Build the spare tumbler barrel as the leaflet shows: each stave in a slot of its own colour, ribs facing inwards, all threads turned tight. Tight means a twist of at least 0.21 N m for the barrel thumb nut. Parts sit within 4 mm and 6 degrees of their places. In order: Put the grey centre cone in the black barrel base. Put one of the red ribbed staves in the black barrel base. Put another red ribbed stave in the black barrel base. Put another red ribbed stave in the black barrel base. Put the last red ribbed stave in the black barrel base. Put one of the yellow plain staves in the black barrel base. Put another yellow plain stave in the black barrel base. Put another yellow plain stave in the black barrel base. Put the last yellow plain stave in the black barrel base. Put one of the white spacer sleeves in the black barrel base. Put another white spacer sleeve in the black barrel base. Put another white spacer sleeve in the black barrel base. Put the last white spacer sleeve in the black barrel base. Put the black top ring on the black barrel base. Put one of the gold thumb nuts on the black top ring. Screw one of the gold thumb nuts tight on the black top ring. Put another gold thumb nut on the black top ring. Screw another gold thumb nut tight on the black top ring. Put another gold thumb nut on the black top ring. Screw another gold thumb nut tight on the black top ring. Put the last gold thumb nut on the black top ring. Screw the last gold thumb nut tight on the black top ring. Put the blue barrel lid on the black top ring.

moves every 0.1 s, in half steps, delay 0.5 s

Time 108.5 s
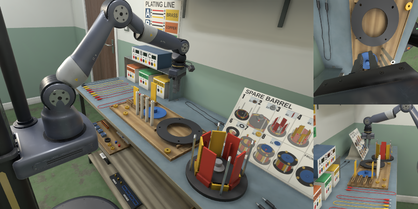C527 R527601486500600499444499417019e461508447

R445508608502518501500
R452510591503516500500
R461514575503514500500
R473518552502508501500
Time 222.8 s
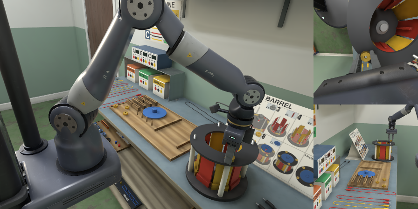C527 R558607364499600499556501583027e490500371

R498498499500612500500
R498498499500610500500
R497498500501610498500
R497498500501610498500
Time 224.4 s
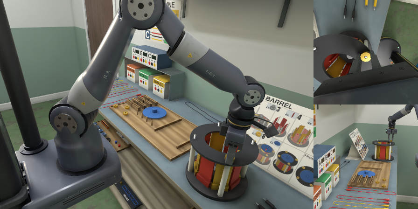C527 R559608363499600500445499417027e490500371

R499498502500612500500
R499498502500610500500
R499498502500610500500
R499498502500612500500
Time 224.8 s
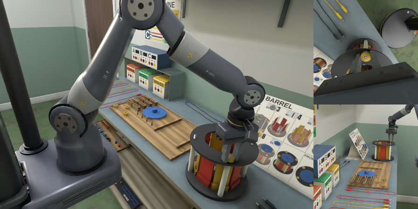C527 R559608363499600500401499485027e490500370

R499498502500608500500
R499498502500582500500
R499498502500556500510
R499498502500528500509
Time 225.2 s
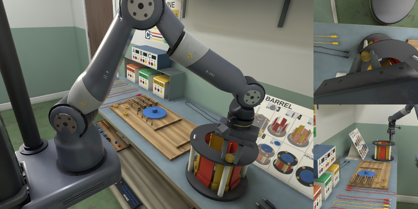C527 R558608363499600500422500563027e490500370

hold
hold
R498500499500492500500
R498500499500454500500
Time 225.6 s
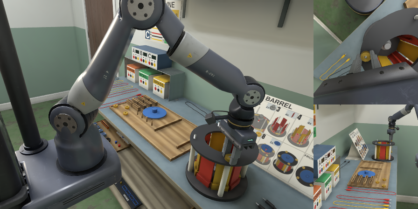C527 R558608363499600500480500598027e490500370

R498500499500410500500
R498498499500390500500
R500498500500388500500
R500498500500386500500
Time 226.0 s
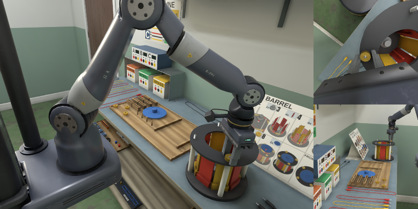C527 R558608364499600500487500599036e490500371

R498500499500386500500
R497500500500386500500
R497498500500386500500
R500498500500386500500
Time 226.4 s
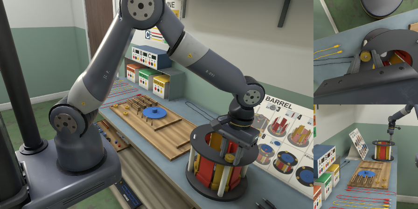C527 R558608364499600500430500571036e490500371

R500500500500388500500
R498500499500388500500
R498498499500386500500
R498498499500386500500
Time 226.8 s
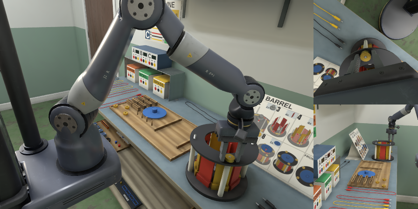C527 R558608364499600499400499494036e490500371

R499500502500388500500
R499500502500388500500
R498498499500386500500
R498498499500388500500
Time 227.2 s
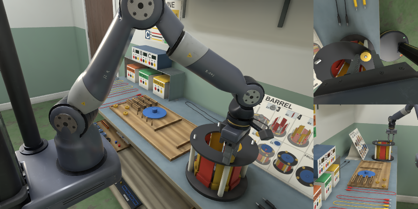C527 R558608363500600499439499421036e490500371

R498498499500392500500
R500500500499414502500
R500500500500442500464
R499500502500472500500
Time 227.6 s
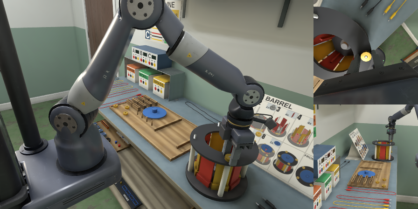C527 R558608364500600500519500402036e490500371

hold
hold
hold
hold
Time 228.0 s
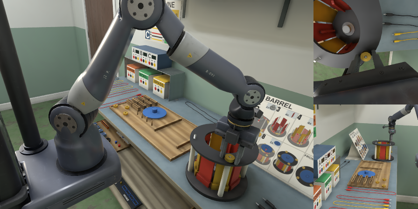C527 R559608364499600500578501438036e490500370

R497498500500540500500
R497498500500582500500
R497498500500598500500
R497498500500598500500
R497498500500600500500
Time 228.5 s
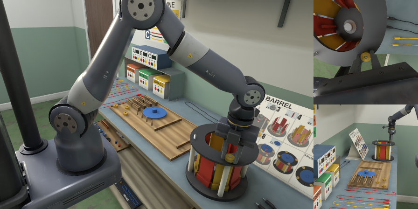C527 R559608364499600500583500444027e490500371

R497498500500598500500
R497498500500598500500
R497498500500600500500
R497498500500600500500
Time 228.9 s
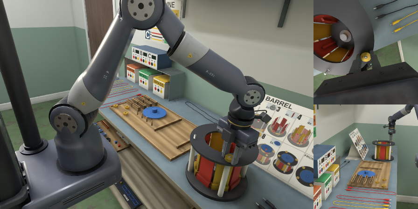C527 R559608364499600500540500408027e490500371

R497498500500596500500
R497498500500576500500
R497498500500552500500
R497498500500540500500
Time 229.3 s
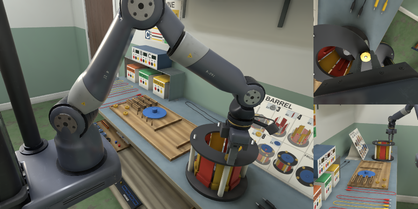C527 R559608363499600500468500405027e490500370

R499498502500538500500
R499498502500538500500
R499498502500536500500
R499498502500528500500
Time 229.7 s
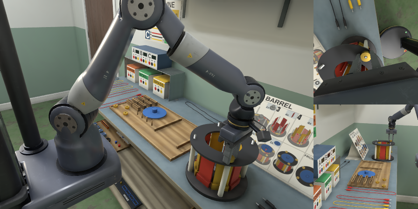C527 R559608363499600500419499441027e490500370

R499498502500518500500
R499498502500514500500
R499498502500496500500
hold
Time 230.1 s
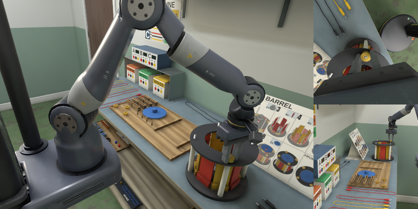C527 R559608363499600500406499466027e490500370

hold
hold
hold
R499498502500508500500
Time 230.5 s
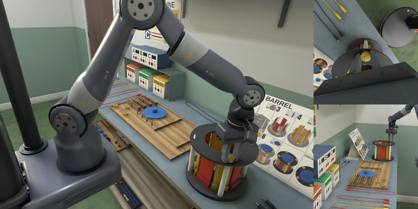C527 R559608363499600500403499477027e490500370

R499498502500516500500
R498498503500514500500
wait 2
R497498500500500500500
hold
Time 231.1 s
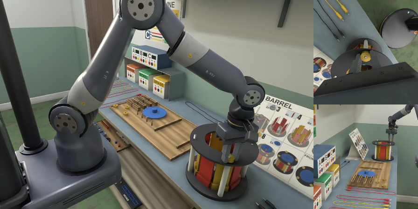C527 R559608363499600500403499476027e490500370

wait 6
R497498500500500500512
hold
hold
hold
hold
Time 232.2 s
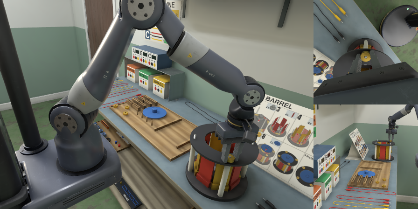C527 R559608363499600500402499481027e490500371

hold
R498480503
R491460513500496500500
R471452541500484500500
R450458570500470500500
R434474593500460500500
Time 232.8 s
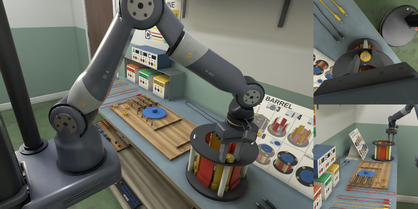C527 R558608363499600500402499481039e490500371

R424488603500456500503
R421498608500454500500
R423500607502452501500
R422502609502452501500
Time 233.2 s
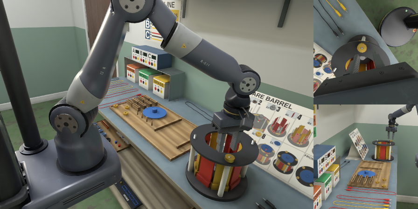C527 R554600369500600499404499473039e485497373

R422508609502454501500
R423518607502454501500
R425526606502454501500
R426532604502454501500
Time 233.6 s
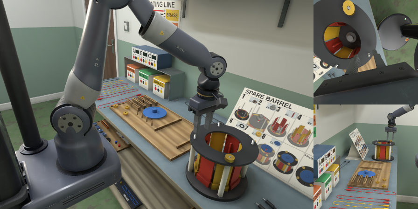C527 R539598392500600499418500443042e472491380

R426538604502454501500
R425540606502454501500
R425540606503454500500
R427540603502454501500
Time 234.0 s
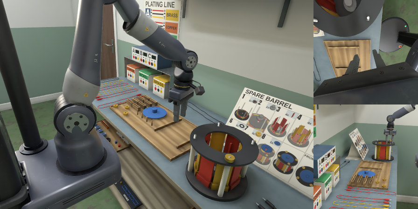C527 R522600415500600499443499418042e464488387

R427540603502454501500
R427538605502456501500
R426538604502456501500
R425540606502454501500
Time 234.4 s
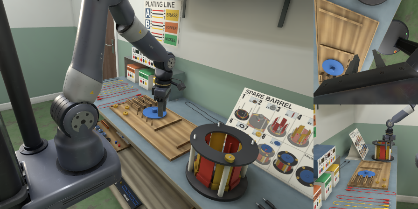C527 R506608438501600499474499403042e462490396

R426540604502454501500
R427540603502454501500
R427540603502454501503
R428542601502456501500
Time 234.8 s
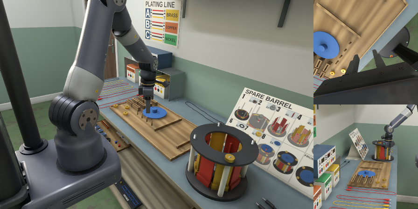C527 R490617460501600499508499400042e461494411

R430544598502458501500
R443550580502466501500
R457554560502474501500
R477550535503484500500
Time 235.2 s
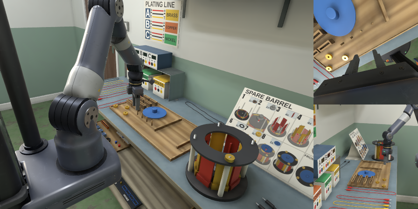C527 R475625483501600499541499409042e457502427

R490540515
R498522503502498501500
hold
hold
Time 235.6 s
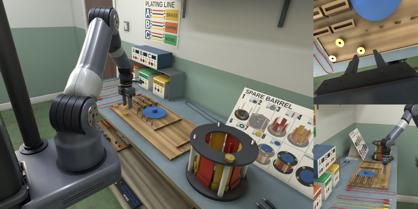C527 R461635502500600499565499424045e451514443

hold
hold
hold
R502498497
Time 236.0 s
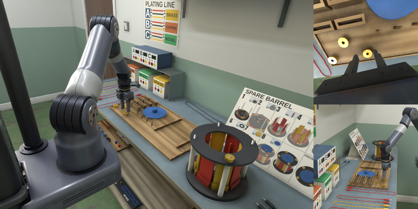C527 R459642506500600500569500428045e450521449

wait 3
R499510492
R499522487500498500500
R500526490
R500522493
R500512497
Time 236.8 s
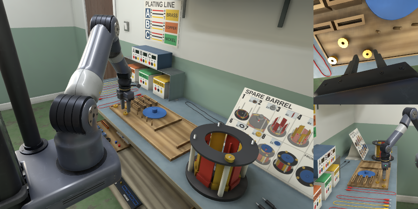C527 R459642505500600500569500428045e450521449

R500504497
hold
R500498497502500501460
R501498498502500501460
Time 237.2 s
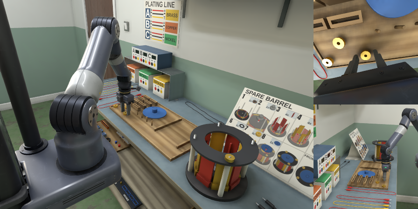C527 R459647504500600500570500428045e450523450

R501498498500500500461
hold
hold
hold
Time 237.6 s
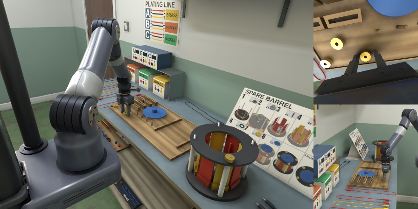C527 R459648504500600500570500428043e451524451

R500480497
R502458494500498500500
R515436479500488500500
R530426458500474500500
R547430430500460500500
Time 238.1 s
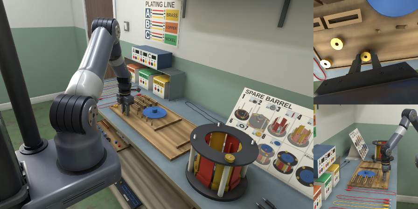C527 R459648504500600500570500428028e451524450

R560446413500450500500
R569456404500444500500
R571460401500442497500
R570462398500442497500
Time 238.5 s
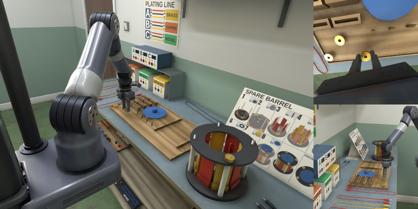C527 R461638501500600500574500433028e451519446

R569462400498442499500
R570460398498440499500
R570462398498440499500
R569462400498442499500
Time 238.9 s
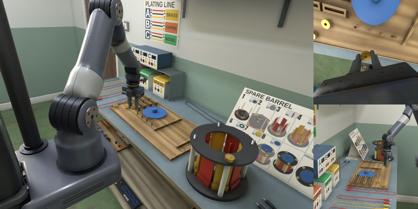C527 R474627482499600501594501466028e456505432

R572462399500440497500
R572462399500442497500
R572462399498442499500
R571462401498442499500
